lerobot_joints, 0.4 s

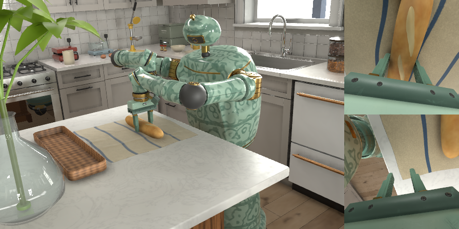R joints 120 44 -82 140 -106 114 -32, 335 -151 61, -1 0 -100, 100 1 -1, 40. L joints 109 13 -86 99 134 -115 35, 465 -2 18, -1 -1 -100, 100 1 -1, 55. Torso joints 210. Base. Camera 1074 1154 514, -52 -79 -33, -83 56 -5
{"right_j1.pos": 119.9, "right_j2.pos": 44.3, "right_j3.pos": -82.3, "right_j4.pos": 139.5, "right_j5.pos": -105.9, "right_j6.pos": 114.1, "right_j7.pos": -31.7, "right_grip.pos": 36, "left_j1.pos": 109.4, "left_j2.pos": 13.0, "left_j3.pos": -86.1, "left_j4.pos": 98.7, "left_j5.pos": 134.4, "left_j6.pos": -115.2, "left_j7.pos": 34.6, "left_grip.pos": 50, "t1.pos": 210.2, "forward.pos": 0.0, "left.pos": 0.0, "turn_left.pos": 0.0}

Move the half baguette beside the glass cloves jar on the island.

{"right_j1.pos": 119.9, "right_j2.pos": 44.3, "right_j3.pos": -82.3, "right_j4.pos": 139.5, "right_j5.pos": -105.9, "right_j6.pos": 114.1, "right_j7.pos": -31.7, "right_grip.pos": 36, "left_j1.pos": 109.4, "left_j2.pos": 13.0, "left_j3.pos": -86.0, "left_j4.pos": 98.7, "left_j5.pos": 134.5, "left_j6.pos": -115.2, "left_j7.pos": 34.7, "left_grip.pos": 71, "t1.pos": 210.2, "forward.pos": 0.0, "left.pos": 0.0, "turn_left.pos": 0.0}
